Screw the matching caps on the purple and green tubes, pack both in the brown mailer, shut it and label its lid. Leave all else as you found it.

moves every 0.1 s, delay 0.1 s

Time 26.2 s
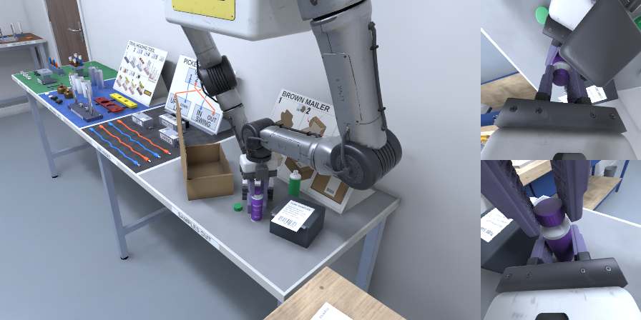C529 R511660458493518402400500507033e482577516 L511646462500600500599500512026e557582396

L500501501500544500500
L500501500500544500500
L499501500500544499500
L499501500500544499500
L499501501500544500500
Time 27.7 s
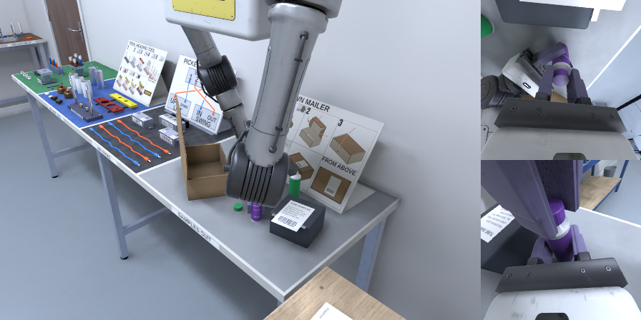C529 R511659458493518402400500507033e482577516 L511646462499600500428500430026e504581383

L500501500
hold
hold
L500500500500500500500
hold
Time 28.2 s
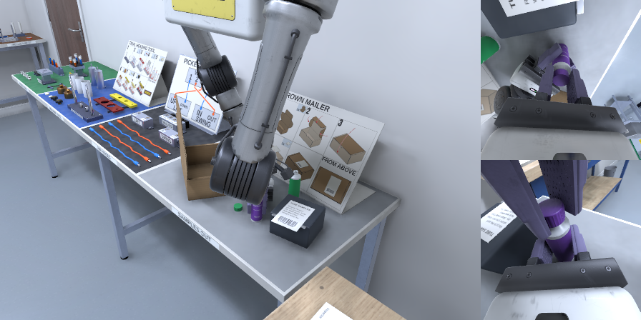C529 R511659458493518402400500507033e482577516 L511646462500600500418500443026e500580383

R500500501
hold
L500500500500500500500
hold
hold
hold
L500500500500500500510
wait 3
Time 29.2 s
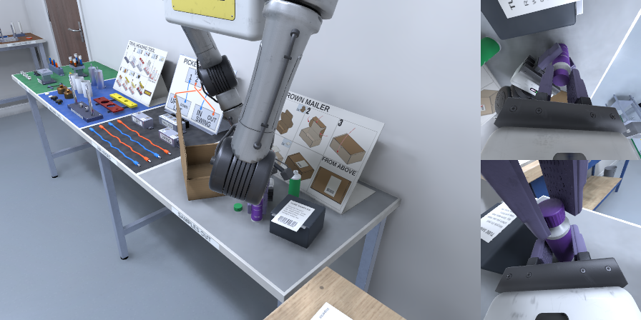C529 R511659458493518402400500507033e482577516 L512646462500600500417500443030e500580383

L499499501500499500500
hold
L500500501500494500500e510503499
L500501501500473500500
L500501501500454500500e546509497
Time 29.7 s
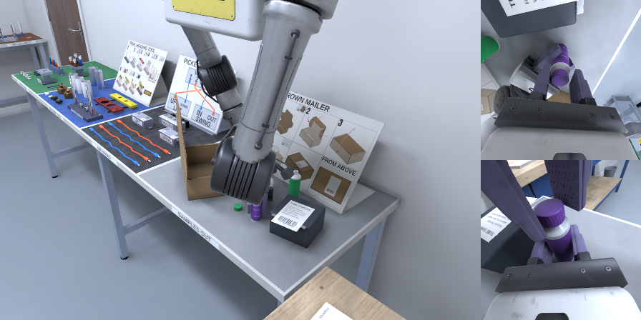C529 R511659458493517402400500507033e482577516 L511646462500600500420500440036e501581383

L500501500500446500500
L500501500500444500500
L500500500500444500500
L500500500500445500500
L500500500500445501500
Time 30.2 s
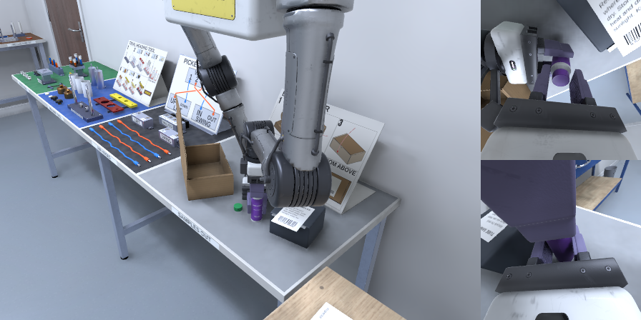C529 R511659458493518402400500507033e482577515 L511646462500600500504500400036e526584383

L500500500500445501500
L501500501500445500500
L500500501500445500500
L500500500499445500500
L500500500499445500500
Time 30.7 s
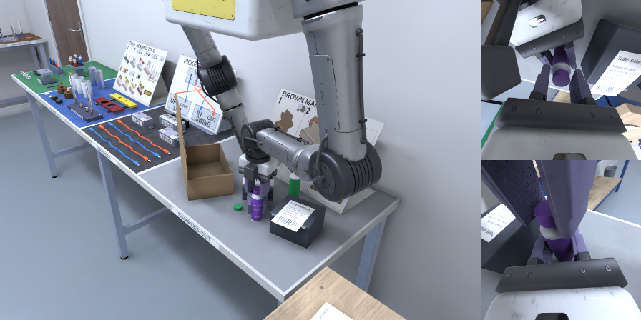C529 R511659458493518402400500507032e482577515 L511646462500600501588500453036e549583391

L500500500500445501500
L500500500500445501500
L500500500500445500500e526490525
R500500500 L500500501500445500500
L500499500500445500500
